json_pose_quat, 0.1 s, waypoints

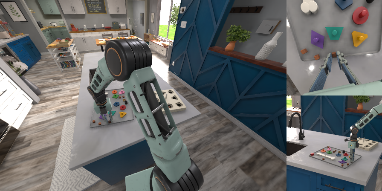R 466 243 39, 0 0 -100, 9 -100 0, 20. Base. Head -16 41. Camera 1 112 630, 73 -20 -65, -27 -96 0
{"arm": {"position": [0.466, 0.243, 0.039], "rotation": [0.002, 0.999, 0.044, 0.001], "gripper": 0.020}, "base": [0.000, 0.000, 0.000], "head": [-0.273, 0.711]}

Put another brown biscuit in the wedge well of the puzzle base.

{"arm": {"rotation": [-0.001, 0.999, 0.044, 0.003], "gripper": 0.014}, "head": [-0.269, 0.713]}
